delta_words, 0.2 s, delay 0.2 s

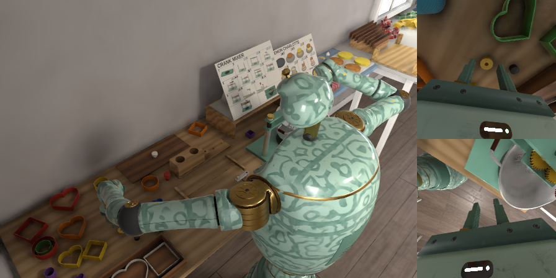R 459 824 1136, -1 100 -1, 5 2 100, 31. L -344 1090 751, 0 100 -1, 92 -1 -38, 48. Base. Camera 1943, 0 65 76, 100 0 0

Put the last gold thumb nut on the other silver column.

R right 0 L down 19 tipaway 0
